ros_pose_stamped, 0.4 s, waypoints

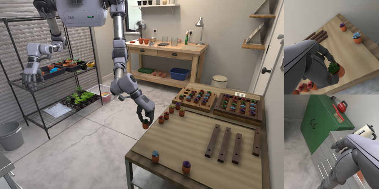R 259 -290 214, 0 0 -100, 100 0 0, 96, tips 15 -12 123, 26 105 124, 5 106 125, -16 106 122, -40 102 103. L 555 362 108, 0 0 -100, -49 -87 0, 16, tips 14 -25 124, 22 -67 125, 5 -44 68, -11 -40 60, -27 -38 55. Base. Camera 1235 317 622, -88 4 -46, 5 100 -2
right_pose: {position: {x: 0.2593, y: -0.2903, z: 0.2144}, orientation: {x: 0.707, y: 0.707, z: -0.002, w: 0.001}}
right_gripper: {position: 0.0960}
right_thumb: {thumb_x: 0.0150, thumb_y: -0.0120, thumb_z: 0.1231}
right_index: {index_x: 0.0259, index_y: 0.1054, index_z: 0.1244}
right_middle: {middle_x: 0.0050, middle_y: 0.1063, middle_z: 0.1253}
right_ring: {ring_x: -0.0161, ring_y: 0.1062, ring_z: 0.1217}
right_little: {little_x: -0.0397, little_y: 0.1020, little_z: 0.1032}
left_pose: {position: {x: 0.5548, y: 0.3624, z: 0.1084}, orientation: {x: -0.967, y: 0.254, z: 0.000, w: 0.000}}
left_gripper: {position: 0.0160}
left_thumb: {thumb_x: 0.0140, thumb_y: -0.0246, thumb_z: 0.1242}
left_index: {index_x: 0.0223, index_y: -0.0671, index_z: 0.1254}
left_middle: {middle_x: 0.0050, middle_y: -0.0440, middle_z: 0.0679}
left_ring: {ring_x: -0.0115, ring_y: -0.0402, ring_z: 0.0597}
left_little: {little_x: -0.0271, little_y: -0.0376, little_z: 0.0545}
base: {forward: 0.0000, left: 0.0000, turn_left: 0.000}

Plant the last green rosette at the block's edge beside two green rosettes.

right_pose: {position: {x: 0.2593, y: -0.2902, z: 0.2144}, orientation: {x: 0.707, y: 0.707, z: -0.002, w: 0.001}}
left_pose: {position: {x: 0.4820, y: 0.4209, z: 0.1204}, orientation: {x: -0.983, y: 0.182, z: -0.001, w: 0.000}}
left_gripper: {position: 0.0012}
left_thumb: {thumb_x: 0.0155, thumb_y: -0.0349, thumb_z: 0.1223}
left_index: {index_x: 0.0213, index_y: -0.0560, index_z: 0.1223}
left_middle: {middle_x: 0.0050, middle_y: -0.0440, middle_z: 0.0643}
left_ring: {ring_x: -0.0114, ring_y: -0.0412, ring_z: 0.0575}
left_little: {little_x: -0.0272, little_y: -0.0388, little_z: 0.0521}
